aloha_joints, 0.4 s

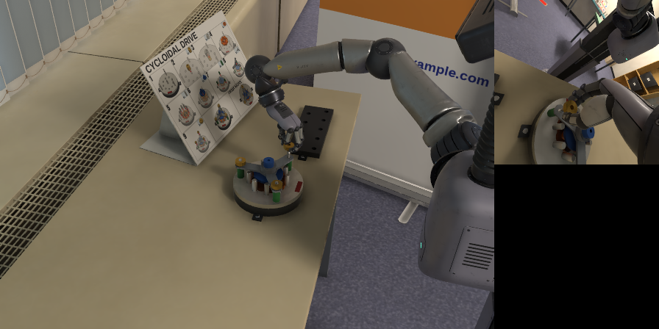R joints 120 49 40 69 140 105 38, 448 -312 116, 0 0 -100, -86 50 0, 20, tips 12 21 104, 21 54 105, 5 54 105, -8 36 47. Torso joints 753. Base. Camera 233 772 903, 23 -76 -61, -96 -29 0
[2.103, 0.859, 0.705, 1.203, 2.446, 1.826, 0.655, 0.25, 0.012, 0.021, 0.104, 0.021, 0.054, 0.105, 0.005, 0.054, 0.105, -0.008, 0.036, 0.047, 0.753, 0.000, 0.000, 0.000]

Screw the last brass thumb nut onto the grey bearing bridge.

[2.082, 0.858, 0.703, 1.204, 2.443, 1.804, 0.647, 0.06, 0.014, 0.031, 0.101, 0.019, 0.048, 0.103, 0.005, 0.050, 0.103, -0.008, 0.036, 0.047, 0.753, 0.000, 0.000, 0.000]
